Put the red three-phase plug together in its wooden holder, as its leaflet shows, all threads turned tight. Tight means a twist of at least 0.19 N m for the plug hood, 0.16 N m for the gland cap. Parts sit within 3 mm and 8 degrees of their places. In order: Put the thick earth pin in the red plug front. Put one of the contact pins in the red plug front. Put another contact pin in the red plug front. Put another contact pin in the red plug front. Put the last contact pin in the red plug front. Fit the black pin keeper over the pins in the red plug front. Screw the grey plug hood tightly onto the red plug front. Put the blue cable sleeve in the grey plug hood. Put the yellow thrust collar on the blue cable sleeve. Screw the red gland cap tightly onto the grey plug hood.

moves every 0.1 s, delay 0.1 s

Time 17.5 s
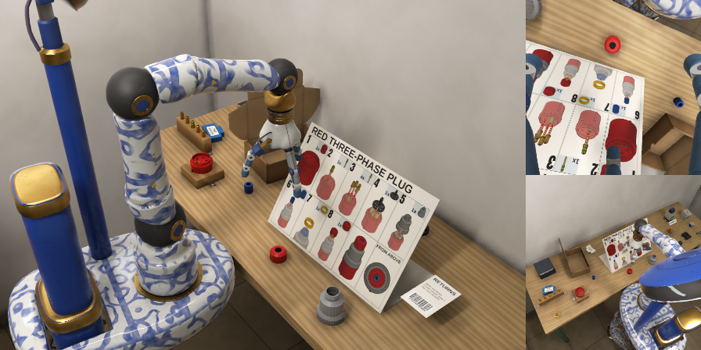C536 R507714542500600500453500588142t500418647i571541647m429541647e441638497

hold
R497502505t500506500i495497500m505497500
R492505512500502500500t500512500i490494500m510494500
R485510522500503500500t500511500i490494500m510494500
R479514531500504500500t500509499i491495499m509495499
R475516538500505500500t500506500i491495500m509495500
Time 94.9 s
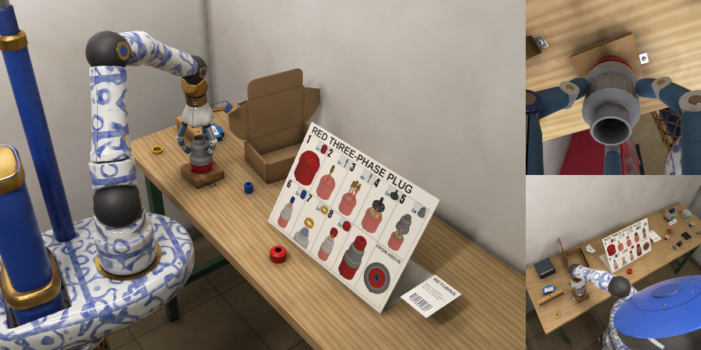C536 R449752626500600500487500401056t500464646i529517646m467518646e412650566

R500500501500445500500
R499500501500444500500i501501500m501500500
R499499501499444500500i502501500
R499499500499443500500
R499500500500443501500
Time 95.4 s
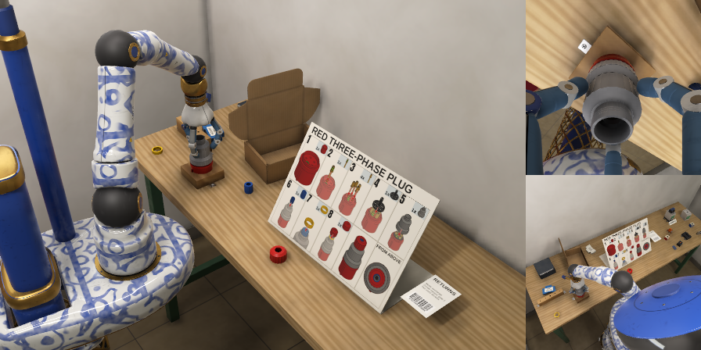C536 R448752626500600499581499441057t500463646i531518646m468518646e418648564

R499500500500444501500t500499500i501501500m499500500
R499500500500444500500
R499500499500443500500
R499500499499443500500
R500500499499444500500
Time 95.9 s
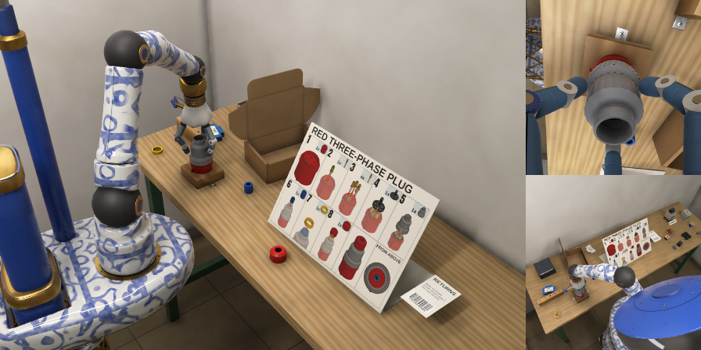C536 R448752626500600500590500544059t500462646i532519646m467518646e424647561

R500500499500444501500
R500500499500444501500e506500498
R500500499500444500500
R499500499500444500500
R500500499500443500500
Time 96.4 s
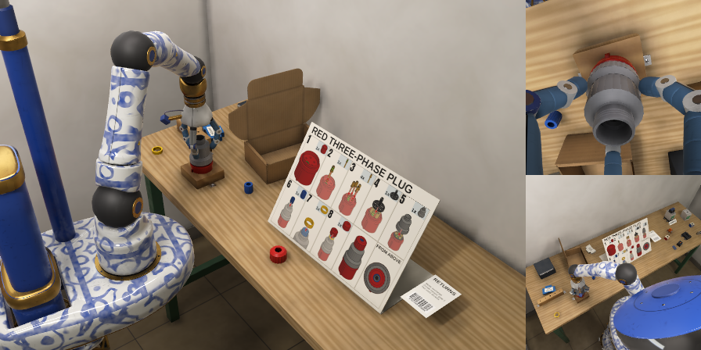C536 R448752626500600500504500600059t500462646i532519646m467518646e428647560

R501500500500443500500
R501500500499444500500
R500499499500444500500
R500500499500444500500
R501500500500444500500
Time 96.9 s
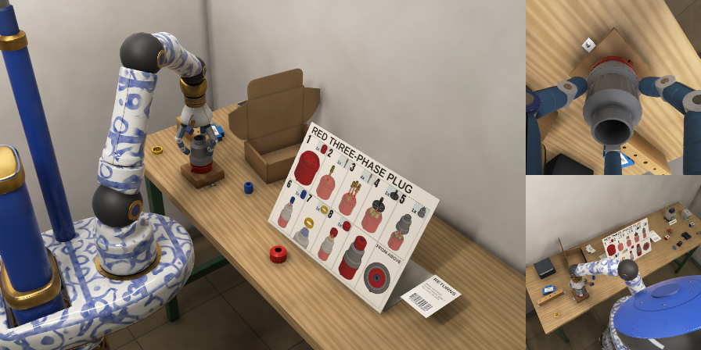C536 R448752626500600500413500550060t500462646i532519646m467519646e433647558

R501500500500443500500m501500500
R501500500500444500500
R500500500500444500500e507502499
R500500501500443500500
R500500501500444500500
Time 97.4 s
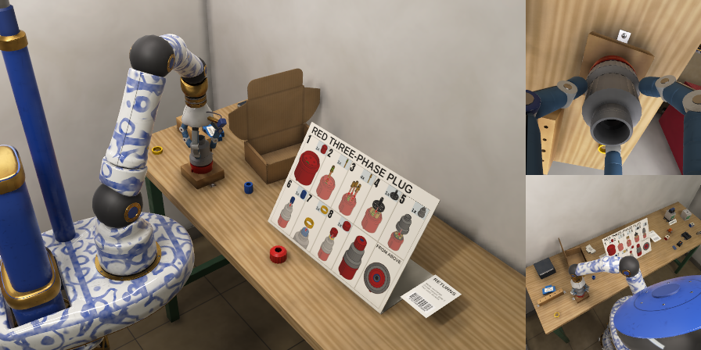C536 R448752626500600500415500447059t500462646i532519646m467519646e438648557

R501500500500446500500
R501499500500456500500
R500499500500469500500
R499500500500484501500
hold
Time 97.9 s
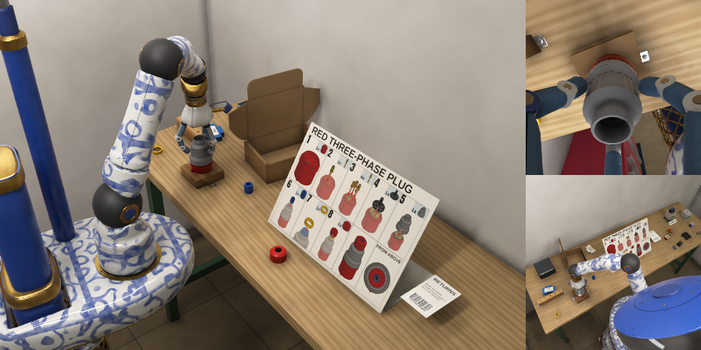C536 R449752626500600499480499402059t500462646i532519646m467519646e444650556

hold
Rt500502500i498499500m502499500
Rt500505500i497498500m504498500
hold
Rt500505500i497498500m504498500
Rt500501500i501500500m500500501
Rt500506498i493496498m508496498
Rt500513496i485491495m516491494
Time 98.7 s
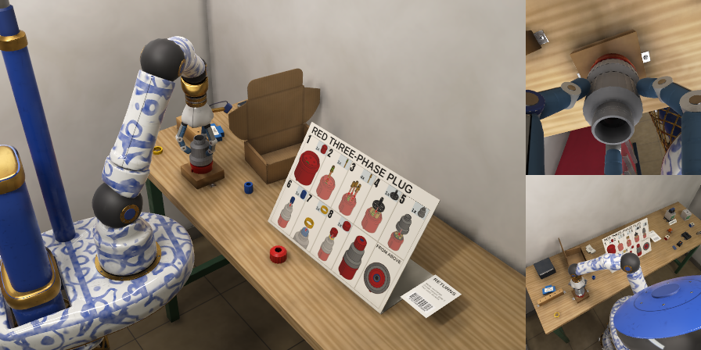C536 R448752626499600499481499402052t500466646i529517646m471517647e444650556

Rt500517494i479488492m521488491
R500500500500502500500
R500500500500514500500
R500499499500529500500
R500500499500542500500
R500500499500551499500
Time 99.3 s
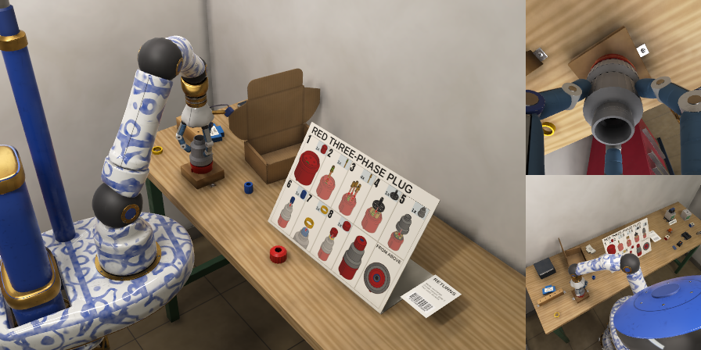C536 R448752626499600500452499412050t500467646i529516646m472516646e443649556

R500500498500555499500
R500500498500556500500
R500500498500555500500
R500500499499555500500
R499500499499556500500
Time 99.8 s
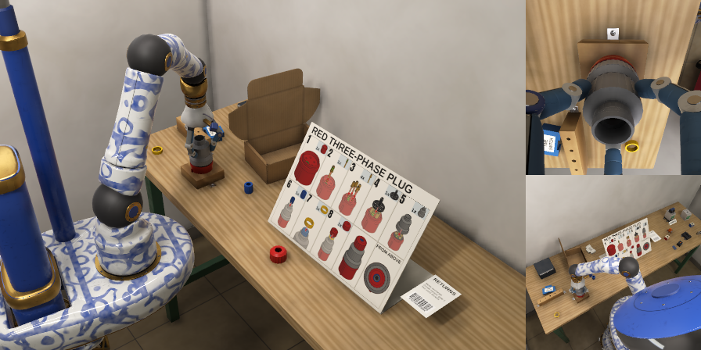C536 R448753626500600500400500497050t500467646i528516646m471516646e437648557

R499500498500556500500
R499500498500555500500
R499501499500555500500
R499501500499555500500
R499500500499556501500
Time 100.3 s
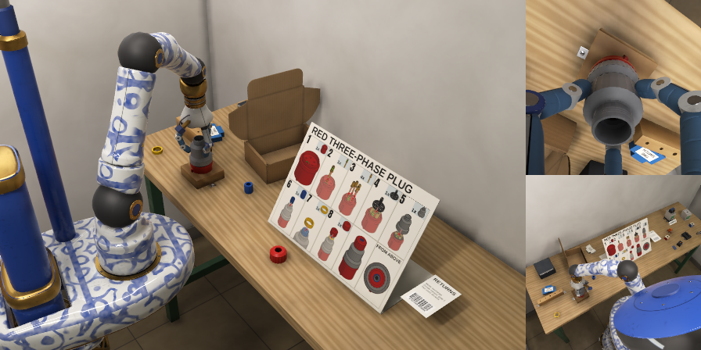C536 R448753626500600500449500586050t500467646i528516646m471516646e432647558

R499501500500555500500
R499501499500555500500
R499500500500556500500
R500501500500556500500
R500501500500555500500
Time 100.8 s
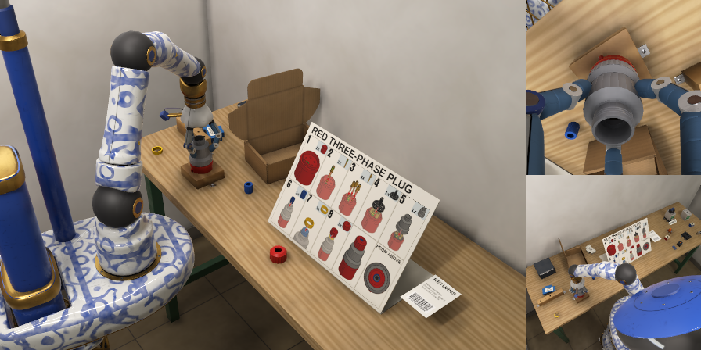C536 R448753626500600500551500586050t500467646i528516646m472517646e427647560

R500500500500555500500
R500500500500555500500
R500500500500555500500
R500500500500555500500
R501500500501556500500
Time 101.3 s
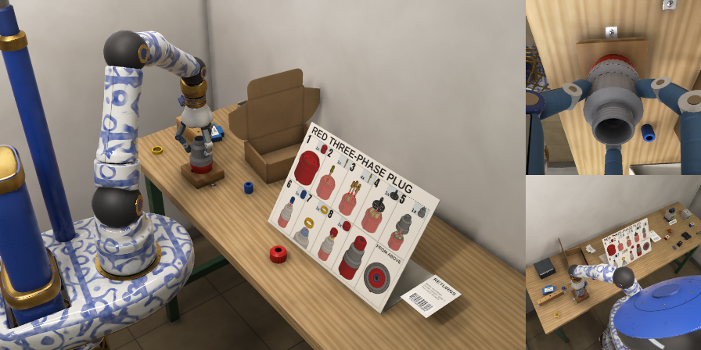C536 R448753626500600500600500497050t500467646i528516646m472517646e423648562

R501500500501556500500
R501500500500555500500e487502506
R501500500500552500500
R501500500500548499500
R501500499500539499500i480490492m519487491
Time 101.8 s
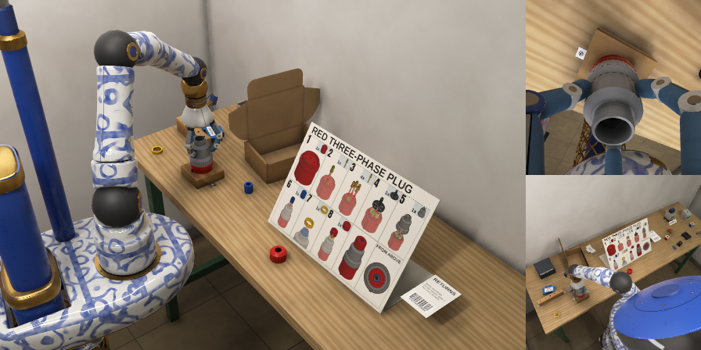C536 R448753626499600500549500413050t500467646i528516646m472517646e417649565

R501500499500531500500
R502500499500529500500
R502500499500528500500
R502500499501528499500
R502500499500528499500i478493492m517486492
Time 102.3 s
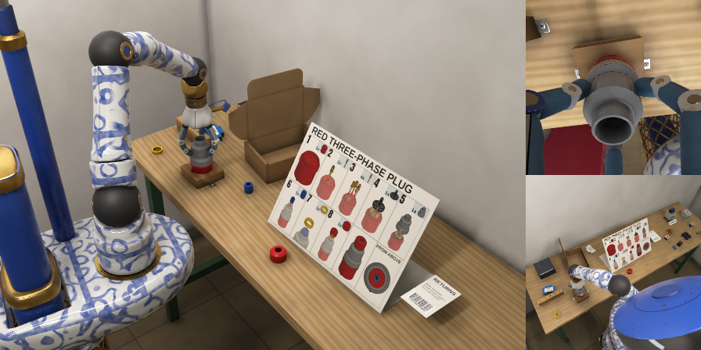C536 R448754626499600500492500400050t500467646i529515646m473517646e414650566

R502500499500526500500
R502500499500523500500i476498492m513480493
R501500499500514500500i477502493m513477492e493503503
R501500499500506500500i477504493m511474492
Rt500516495i477506493m510472492
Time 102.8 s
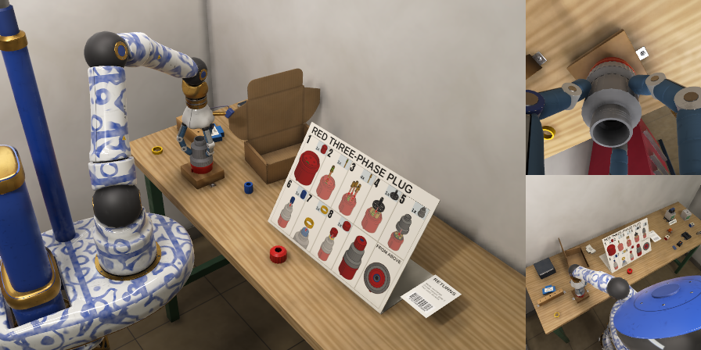C536 R449754626499600500458500409049t500467646i529509645m476524645e411650567

Rm509471492
Rt500512496i483502495m510479494
Rt500504499i495501499m504494499
Rt500499500i501499500m500501500e495502503
R500500500500504500500t500499500i502500500m499501500
R500500500t500499500m498500500e494502503
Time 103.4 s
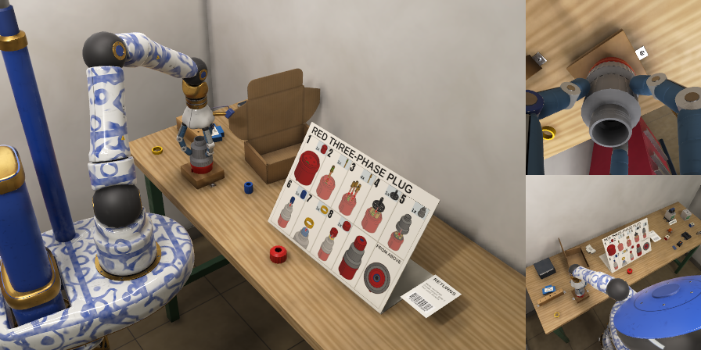C536 R449754626499600500457500410052t500465646i529510645m475526646e410651568

Rt500498500i502501500m498499500e493503503
R500498500500501499500m498499500
R500488500500500499500i501501500e494499497
R501477500500497500500t500501500m499499500e496495493
R502471498500489500500
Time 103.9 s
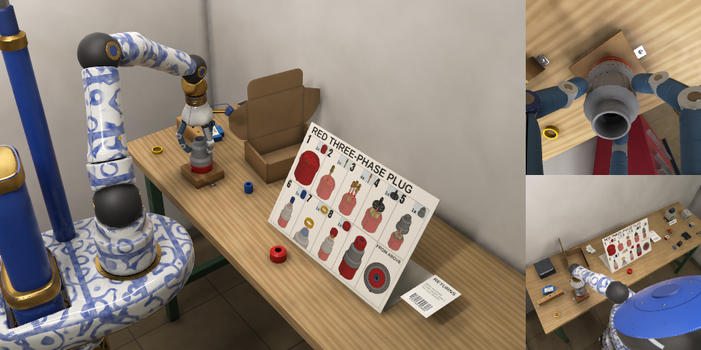C536 R449750626500600500456500410056t500463646i532510645m473526646e406651568

R505471496500479500500t500501500i501502500
R508482494499465501500t500499500i501505501m498497501
R511493492499454500500i501506501m497496501
R512499491499451500500i501505501m496495501
R512499490499450500500i500504500
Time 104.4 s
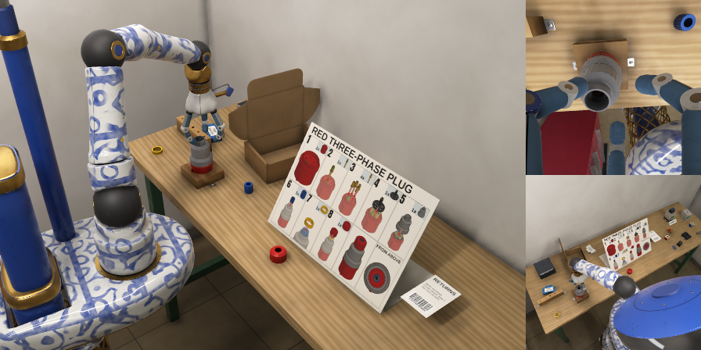C536 R453740623500600500515500401058t500463646i532515646m470522647e411647561

R513500491500449500500i500502500
R512500491500449501500i500502500m499499500
R512501491499449500500
R512502492500450500500
R512503492500450500500
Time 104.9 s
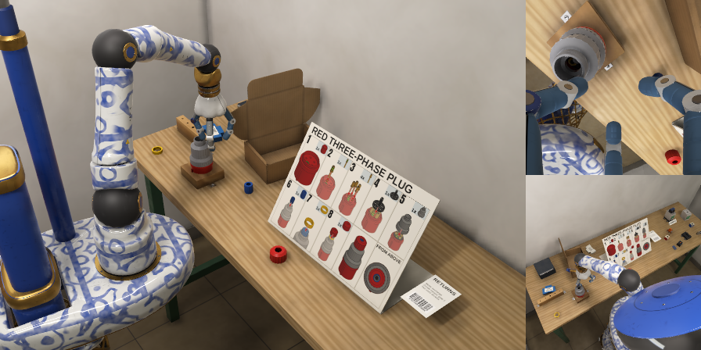C536 R460741618500600500590500457059t500463646i532519646m468519647e419645557

R512504492500449500500
R512505493499449500500
R512506493499450500500
R512506493500450500500
R512506493500449500500
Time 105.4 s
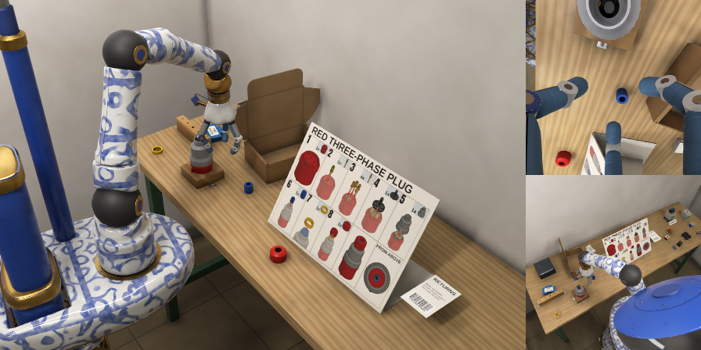C536 R467743614500600500587500550059t500463646i532519646m468519647e425644555

R512506493499449500500
R512507493499449500500e508502501
R512507493500450501500e508502501
R512506493500450500500
R513506494500449500500
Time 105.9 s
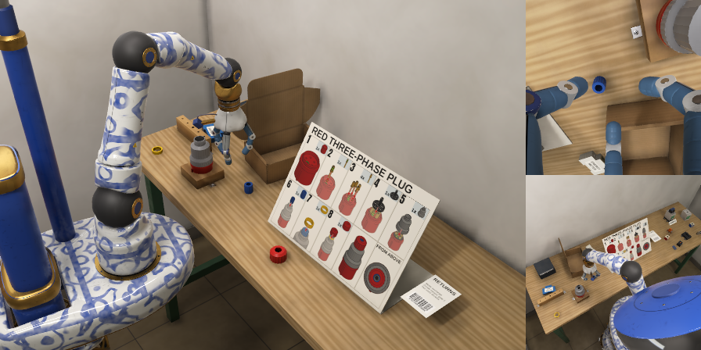C536 R473747611499600500508500600059t500463646i532519646m468519647e430645555

R512506493500449500500
R512507493500450500500
R512506493500451500500
R511505494500455500500
R509505495500460500500
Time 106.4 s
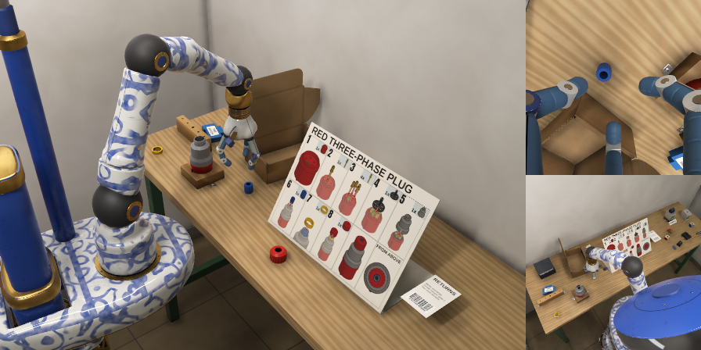C536 R480751607499600500423500564059t500463646i532519646m468519647e437646553

R506504496500470500500
R504502497500481499500
R502501499500491499500
R501500500500497500500
hold
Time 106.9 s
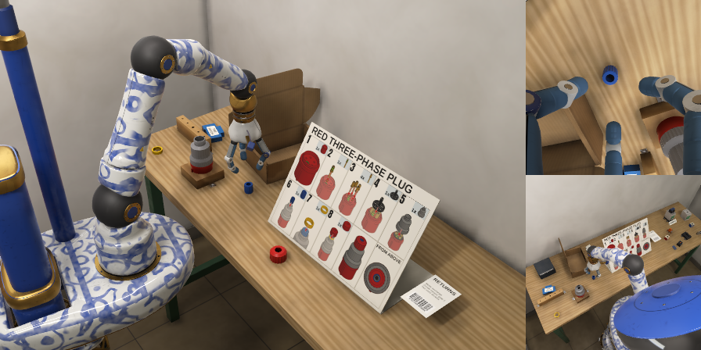C536 R483752606500600500404500528059t500463646i532519646m468519647e440647552

hold
R500508501t500502500i498499500m503498500
R500517502t500504500i496498500m505497500
R501524504t500504500
R501529504t500504500i496498500m505497500e508511516
